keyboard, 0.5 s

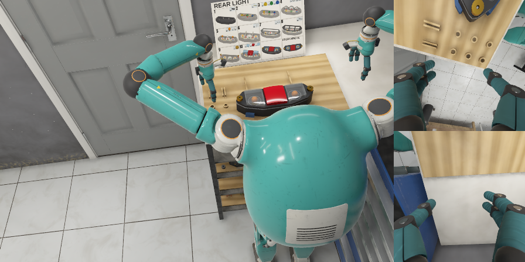R 514 1056 1069, 0 100 0, -7 0 100, 90, tips 0 -54 146, 12 53 146, -12 53 147. L -83 1063 1023, 0 100 -1, 31 -1 -95, 92, tips 0 55 145, 12 -54 147, -12 -54 147. Base. Camera 2099, -10 79 61, 99 12 0

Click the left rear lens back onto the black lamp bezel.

L> a54 r5 s3 k1 q4
